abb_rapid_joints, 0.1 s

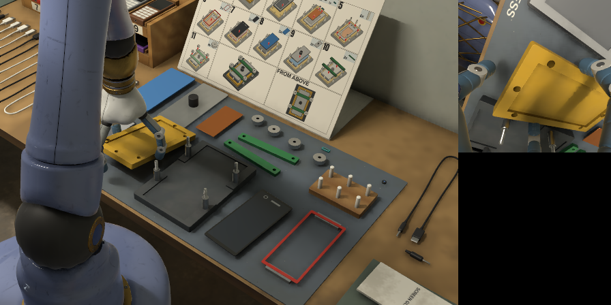R joints -22 22 15 122 -9 37 42, 370 218 41, 0 0 -100, 100 2 0, 111, tips 0 -60 147, 57 32 146, -56 32 146. Torso joints 474. Base. Camera -268 -530 865, 60 47 -65, 63 -78 2
MoveAbsJ [-22.3,21.9,14.6,122.3,-9.0,36.6,41.9], vmax, fine, tool0;
g_MoveTo 110.6;
Set_thumb [0.0,-59.9,146.6];
Set_index [56.7,32.4,145.9];
Set_middle [-56.4,31.6,145.9];
Set_torso [473.8];
Set_base [0.0,0.0,0.0];

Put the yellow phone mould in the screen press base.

MoveAbsJ [-19.8,16.4,15.6,121.5,-6.4,42.8,38.4], vmax, fine, tool0;
g_MoveTo 95.3;
Set_thumb [0.0,-60.3,147.0];
Set_index [42.2,30.9,146.9];
Set_middle [-41.9,29.0,146.9];
Set_base [0.2,-0.1,0.0];
